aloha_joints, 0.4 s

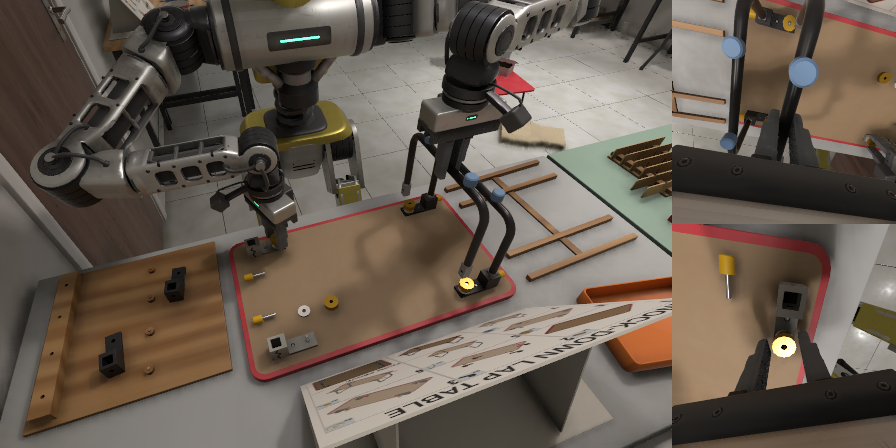R joints 63 41 -84 129 67 -94 152, 301 -116 41, 0 0 -100, -91 -41 0, 33. L joints 108 47 -96 113 -76 92 -112, 396 175 217, 0 0 -100, 6 -100 0, 13. Torso joints 371. Base. Camera 813 -124 591, -67 17 -72, 27 96 -2
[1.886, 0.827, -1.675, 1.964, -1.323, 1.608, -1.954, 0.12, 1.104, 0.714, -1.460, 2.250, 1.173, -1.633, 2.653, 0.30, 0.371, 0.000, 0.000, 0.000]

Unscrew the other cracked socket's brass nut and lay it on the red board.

[1.887, 0.827, -1.674, 1.964, -1.323, 1.608, -1.954, 0.00, 1.103, 0.714, -1.459, 2.251, 1.172, -1.634, 2.666, 0.00, 0.371, 0.000, 0.000, 0.000]
